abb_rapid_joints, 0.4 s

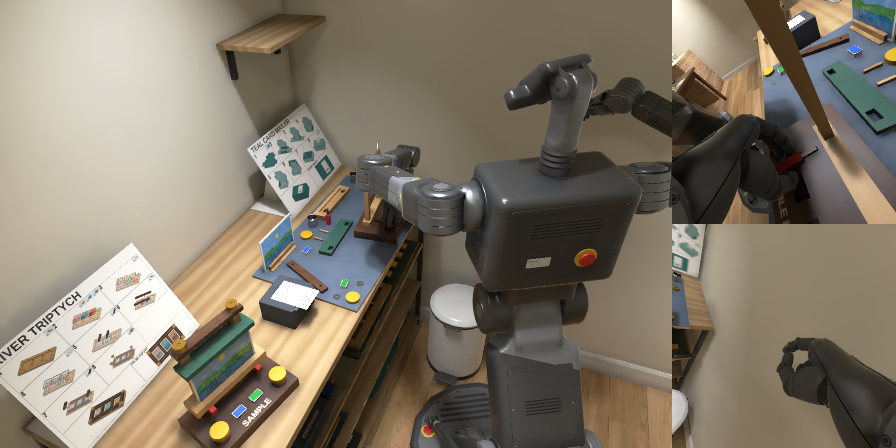R joints 69 75 -49 124 67 -67 37, 460 -292 1176, 26 5 -97, 94 20 26, 0, tips 32 78 95, 28 110 121, 6 40 64, -10 38 59, -22 37 55. L joints 77 22 -99 55 89 -110 -165, 479 255 896, 4 12 -99, 92 -38 -1, 25, tips 15 -27 124, 24 -67 126, 6 -67 125, -10 -40 66, -22 -39 60. Torso joints 375. Base. Camera -818 480 1860, 80 -3 -59, -8 -99 -7
T_ROB_R: MoveAbsJ [68.8,74.6,-48.7,123.7,66.6,-67.2,36.8], vmax, fine, tool0;
T_ROB_R: g_MoveTo 0.0;
T_ROB_R: Set_thumb [32.4,78.1,94.6];
T_ROB_R: Set_index [28.5,109.7,121.1];
T_ROB_R: Set_middle [5.8,40.3,64.4];
T_ROB_R: Set_ring [-9.9,38.1,59.1];
T_ROB_R: Set_little [-22.3,37.1,54.5];
T_ROB_L: MoveAbsJ [77.0,21.9,-98.6,55.4,89.4,-109.8,-165.3], vmax, fine, tool0;
T_ROB_L: g_MoveTo 25.3;
T_ROB_L: Set_thumb [15.0,-26.6,124.1];
T_ROB_L: Set_index [23.8,-66.6,125.6];
T_ROB_L: Set_middle [6.0,-67.2,125.1];
T_ROB_L: Set_ring [-9.6,-40.3,66.2];
T_ROB_L: Set_little [-21.5,-39.2,59.9];
Set_torso [374.5];
Set_base [0.0,0.0,0.0];

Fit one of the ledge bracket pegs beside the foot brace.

T_ROB_R: Set_index [28.5,110.1,121.2];
T_ROB_R: Set_middle [5.8,40.4,64.3];
T_ROB_R: Set_ring [-10.0,37.3,59.2];
T_ROB_R: Set_little [-21.4,37.2,55.1];
T_ROB_L: MoveAbsJ [77.5,21.8,-99.7,54.9,90.4,-109.3,-165.4], vmax, fine, tool0;
T_ROB_L: g_MoveTo 16.6;
T_ROB_L: Set_thumb [15.0,-30.6,124.0];
T_ROB_L: Set_index [23.8,-60.6,125.6];
T_ROB_L: Set_middle [6.0,-62.2,125.1];
T_ROB_L: Set_ring [-9.6,-40.4,66.2];
T_ROB_L: Set_little [-21.4,-39.2,60.0];
Set_base [-0.1,-0.1,0.0];
